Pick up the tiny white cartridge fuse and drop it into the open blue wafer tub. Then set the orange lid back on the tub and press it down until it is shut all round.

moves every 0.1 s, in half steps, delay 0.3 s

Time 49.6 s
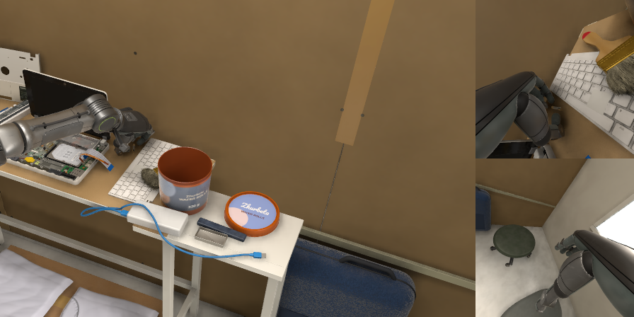C541 R604709281500600500590500543114t518487647i525624648m505625649r485625645l467623622e519691223 L447768564484596524429506430012t520466628i521423629m508449588r488452579l474453571e381698472

Li500505500
Lt500498500i500505500
Lt500497500i500505500
Li500505500
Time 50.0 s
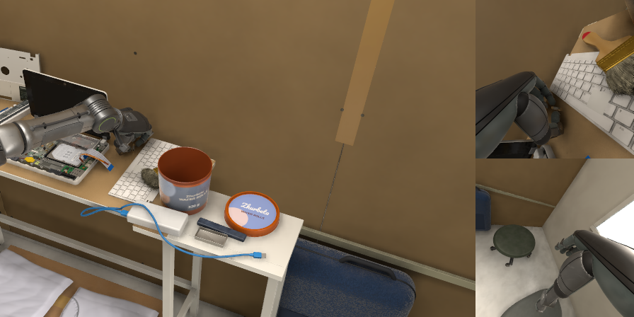C541 R604709281500600500590500543114t518487647i525624648m505625649r485625645l467623622e519691223 L447768564484596525429506430006t520463627i521429630m508449588r488452579l474453571e381698472

L497502499t500496500i500505500
Lt500496500i500505500
Lt500496500
L497502497t500496500i500503500
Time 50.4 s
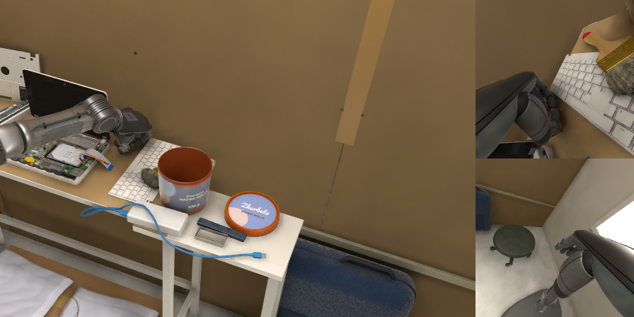C541 R604709281500600500590500543114t518487647i525624648m505625649r485625645l467623622e519691223 L447768564484596525429506430001t520460627i522434630m508449588r488452579l474453571e381698472

Lt501500500i500501500
L495502498t501498499i501503499m500500498r500500497l501500498
L495502498i501504498m500500496r500500496l501500497
Lt500497498
